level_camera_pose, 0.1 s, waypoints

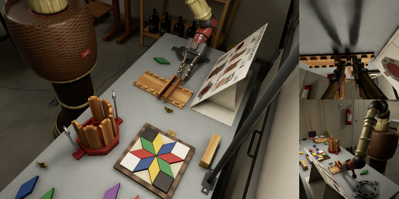R 174 667 735, -42 65 -63, 84 0 -55, 19. Base. Camera 719, 2 75 66, 100 -3 0
R544667434458565437584500445019 B500500500

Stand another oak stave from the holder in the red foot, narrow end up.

R543669432459566437584500446019 B500501500
